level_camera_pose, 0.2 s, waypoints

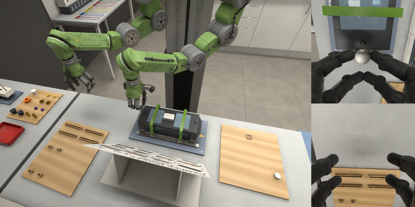R -411 576 649, 0 100 0, 97 0 -26, 69, tips 19 -43 147, 18 43 146, -18 43 147, -18 -43 147. L -120 611 538, 0 100 0, -28 0 -96, 20, tips 18 16 146, 18 -19 146, -18 -5 146, -18 7 146. Base. Camera 776, -5 74 67, 100 6 0
R397644412500600500597500474069t500500500i500500500m500500500r500500500 L470653385500600500472500404020t500500500i500500500m500500500r500500500 B500500500

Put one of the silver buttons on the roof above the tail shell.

R397644412500600500597500474070 L471655384501600499473499404004t500496498i500506498m500506497r500494497
